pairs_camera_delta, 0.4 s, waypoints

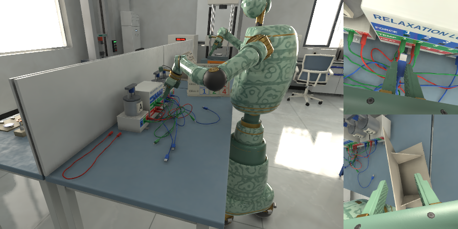R 331 -518 1657, -51 86 -9, 0 10 99, 50. L -37 -107 1123, -41 77 48, 30 -38 87, 14. Base. Camera 499, 1 -92 -40

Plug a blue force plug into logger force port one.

R: position x=+0 y=+0 z=+1 rotation rx=-0.3 ry=+0.0 rz=+0.0 | L: position x=-20 y=+10 z=+11 rotation rx=+0.0 ry=-0.3 rz=+0.2 grip=-14 | base forward=+0 left=+0 turn_left=+0.0
